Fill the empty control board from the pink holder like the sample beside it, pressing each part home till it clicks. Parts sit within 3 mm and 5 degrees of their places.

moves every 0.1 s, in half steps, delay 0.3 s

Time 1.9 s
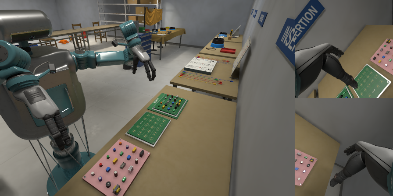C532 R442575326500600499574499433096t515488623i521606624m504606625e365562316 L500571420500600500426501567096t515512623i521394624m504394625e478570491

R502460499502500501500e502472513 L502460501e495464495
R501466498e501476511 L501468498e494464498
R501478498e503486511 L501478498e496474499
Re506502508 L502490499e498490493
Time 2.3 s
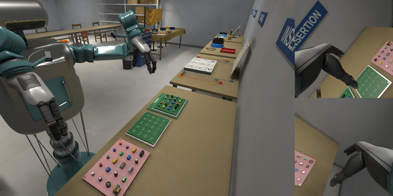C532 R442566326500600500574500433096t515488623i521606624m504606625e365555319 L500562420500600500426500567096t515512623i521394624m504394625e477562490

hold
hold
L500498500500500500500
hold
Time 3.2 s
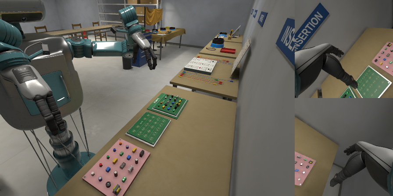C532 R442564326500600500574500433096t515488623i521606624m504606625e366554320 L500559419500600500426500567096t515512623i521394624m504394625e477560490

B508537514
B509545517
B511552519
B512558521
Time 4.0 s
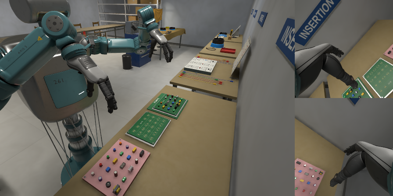C532 R477564353500600500579500439096t515488623i521606624m504606625e405554344 L527559451500600500421500561096t515512623i521394624m504394625e500560523

B513564524
B512560522
B511555521
B510549518
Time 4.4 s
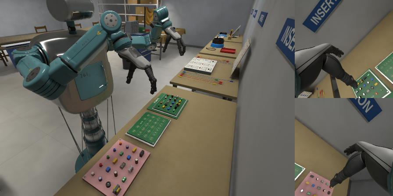C532 R507564381500600500584500445096t515488623i521606624m504606625e435554366 L549559482500600500416500555096t515512623i521394624m504394625e516560551

B509541515
B507532512
B505523509
B503513505
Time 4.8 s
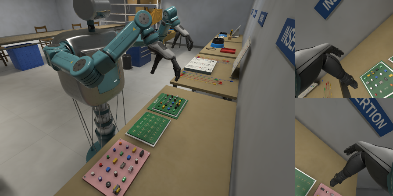C532 R531564406500600500587500451096t515488623i521606624m504606625e457554384 L566560511500600500413500549096t515512623i521394624m504394625e527560574

hold
hold
B500500500
Ri499500500m500496500
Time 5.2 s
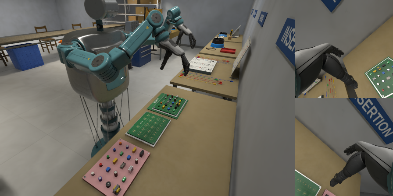C532 R537564414500600500588500452096t515488623i521606624m504606625e464554390 L570560518500600500412500548096t515512623i521394624m504394625e530560581

Ri497500500m500476497
Ri496500500m501449480
Ri495500500m502445456
Rm502465456
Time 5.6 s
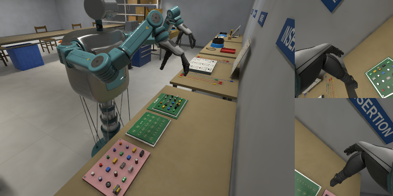C532 R537564413500600500588500452096t515488623i520606624m504599625e464554390 L570560518500600500412500548096t515512623i521394624m504394625e530560581

Rm501487472
hold
Rm500499495
hold
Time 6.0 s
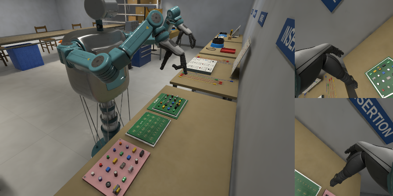C532 R536564413500600500588500452072t515488623i516605624m506545582e464554390 L570559518500600500412500548096t515512623i521394624m504394625e530560581

R498502499t500503501i500491502
R494512498t500509502i500486502
R489524495t500511501i500484501e486504484
R477544485t500511501i500488500e469514468
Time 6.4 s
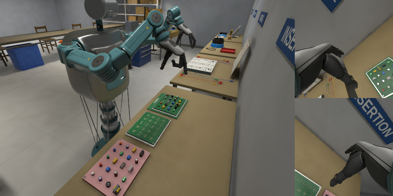C532 R536564413500600500588500452072t515488623i515605624m506544575e464554390 L570559518500600500412500548096t515512623i521394624m504394625e530560581

R465562476498500499500t500510500i500489500e456532458
R454580470t500510500i500488500
R449590467500502500500t500510500i500488500
R447592466t500510500i500488500
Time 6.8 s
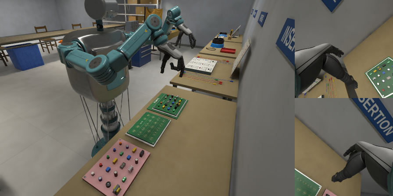C532 R533570411500600500588500452050t515500625i515587625m506544575e458558384 L570559518500600500412500548096t515512623i521394624m504394625e530559581

R448592464500502500500t500509500i500488500
R448592464t500509500i500489500
R449594467t500509500i500494500
R449594467t500511500i500496500
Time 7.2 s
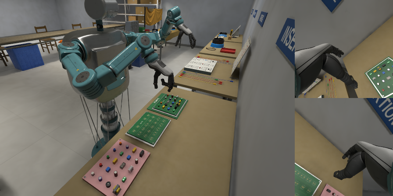C532 R523589404501600499587499452031t515512625i515573626m506544575e444571376 L570559518500600500412500548096t515512623i521394624m504394625e530560581

R447592466498502499500t500512500
R448592464t500506498i501492498m500500499
R448592464t501518494i503480493m500500497
R448592464501500498500t500502499i500499499m500499500
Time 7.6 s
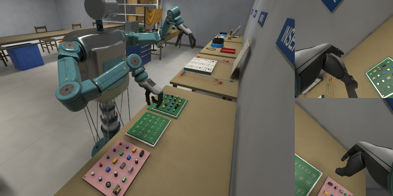C532 R512608397501600499587499451016t515523625i516564626m506544575e427580371 L570559518500600500412500548096t515512623i521394624m504394625e530560581

R449592467501502498500t500499501i499507502m500500501
R449592467
R451588467
R458574471i499502500
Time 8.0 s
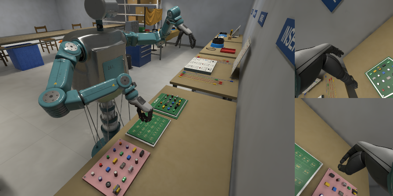C532 R501627390502600498587497450000t516535622i517554623m506543573e411584370 L570559518500600500412500548096t515512623i521394624m504394625e530560581

R467560478499500498500
R475542485
R484526491
R493512494
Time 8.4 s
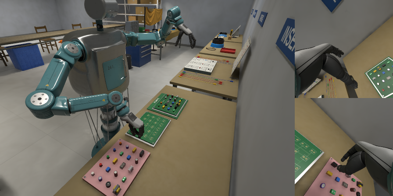C532 R492644384502600498586497450008t516530624i515562625m506544575e400585371 L570559518500600500412500548096t515512623i521394624m504394625e530560581

hold
R500500500
hold
hold
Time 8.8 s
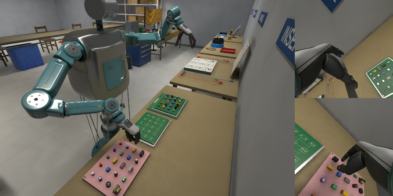C532 R489649382503600498586496450008t516530624i515562625m506544575e398586371 L570559518500600500412500548096t515512623i521394624m504394625e530560581

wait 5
R503510503
R506524508
R504544507
R503558505e511522512
R501562502500498500500
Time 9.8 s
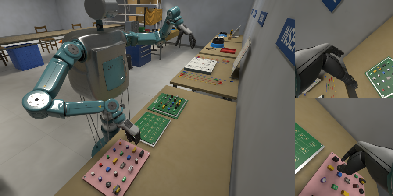C532 R489652382503600498586496450008t516530624i515562625m506544575e399587371 L570559518500600500412500548096t515512623i521394624m504394625e530560581

R502554501
R500538500
R500524500
hold
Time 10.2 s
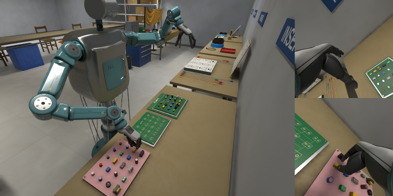C532 R490664383503600498587497451008t516530624i515562625m506544575e401592374 L570559518500600500412500548096t515512623i521394624m504394625e530559581

hold
hold
R498502499t499504500i500496500
R498502501502498501500
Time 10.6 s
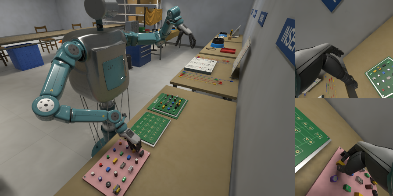C532 R490666383503600498587496451008t516530624i515562625m506544575e401593375 L570559518500600500412500548096t515512623i521394624m504394625e530559581

R498502499t500504500
Rt500504500i500496500
R500500500t500504500i500496500
Rt500501500i500498500
Rt501506498i501494498m500500498
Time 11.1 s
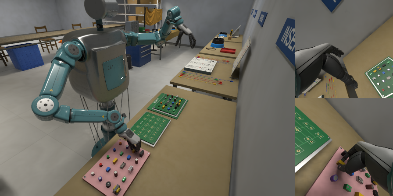C532 R490667383503600499587497451003t515534624i516559625m506544575e401593375 L570559518500600500412500548096t515512623i521394624m504394625e530559581

R500498500t501511496i502489495m500500497
R500488500t501512496i502489495m500500497
R501472502t501513496i502488496m500500497
R513452514m500500497
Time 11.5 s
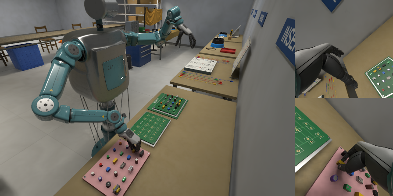C532 R490666383503600499587497451001t515535624i516557625m506544572e401593375 L570559518500600500412500548096t515512623i521394624m504394625e530559581

R526442532m500500497
R546452559m500500497
R562472580
R572488591498500499500m500500497e588546535
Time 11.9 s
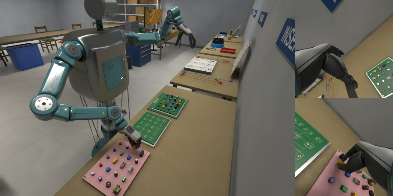C532 R492658386503600499587497451000t515535624i516557625m506544569e402591374 L570559518500600500412500548096t515512623i521394624m504394625e530559581

R573496594e594542543
R573500594e593540552
R573500596t502513496m500500497e591534559
R573500594
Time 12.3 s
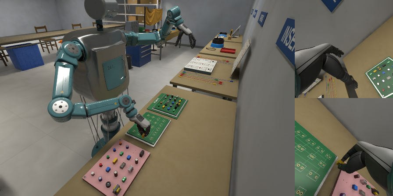C532 R506654404503600498587496451001t515535624i516557625m506545566e419600380 L570559518500600500412500548096t515512623i521394624m504394625e530559581

R572500591
R565506585
R555514576
R539528553
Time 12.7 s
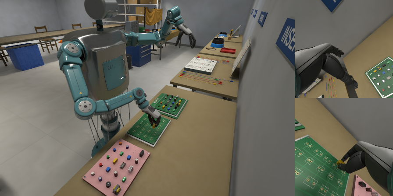C532 R521654423503600498587497451000t515535624i516557625m506545564e438606394 L570559518500600500412500548096t515512623i521394624m504394625e530559581

R523538529e522506533
R509536511e508504517
R503526503e500504506
R500516500
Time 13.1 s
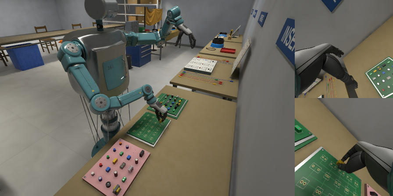C532 R530661435503600498587497451000t515535624i516557625m506545563e447608405 L570559518500600500412500548096t515512623i521394624m504394625e530559581

hold
R500500500
hold
hold
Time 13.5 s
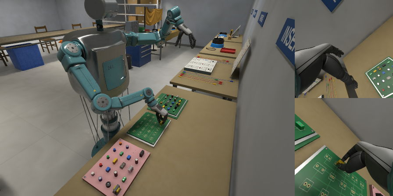C532 R530663435503600498587496451000t515535624i516557625m506545563e447609406 L570559518500600500412500548096t515512623i521394624m504394625e530560581

R498502499501502498500
R498504499501504496500
R498506499501504496500
R500508500
R500508500
hold
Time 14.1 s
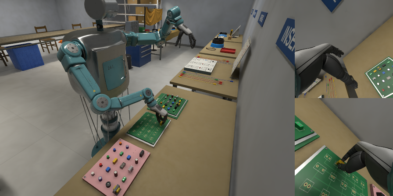C532 R530664435505600499586495449000t515535624i516557625m506545563e446610406 L570559518500600500412500548096t515512623i521394624m504394625e530560581

R500502500
hold
hold
R500500500t501506498i501494498
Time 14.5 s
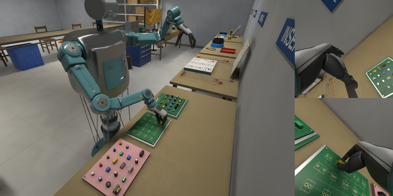C532 R530665435505600499586495449003t515534624i516558626m506545563e446610407 L570559518500600500412500548096t515512623i521394624m504394625e530560581

Rt500499500i500499500
Ri500501500
Rt500499500i500502500
R500500500t500498500i500502500
Rt500497500i499503500
Rt500496500i499503500
R500496500t500498500i499504500m500499503
R500486500m500500504
R497474497m500500504
R482464482m500500507
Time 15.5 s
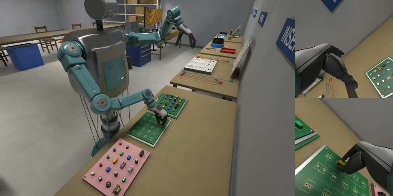C532 R530665435505600498586495449008t515530624i515562626m506545563e446610407 L570559518500600500412500548096t515512623i521394624m504394625e530560581

R464460465
R444472442m500500505
R427490427e429486428
R421498421499500502500m500500502
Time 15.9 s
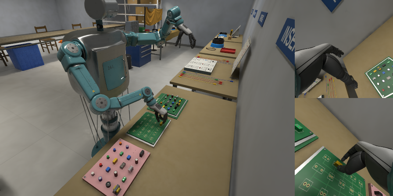C532 R528659433506600498586494449009t515530624i515564626m507544570e443609401 L570559518500600500412500548096t515512623i521394624m504394625e530560581

R421500421
R421500421
R421500421
R421502421e411452448
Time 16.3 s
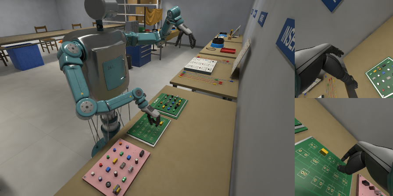C532 R513656418505600498586495450009t515530624i515564626m507544574e426605387 L570559518500600500412500548096t515512623i521394624m504394625e530560581

R421502421501498502500
R421500419
R421500419
R421500421
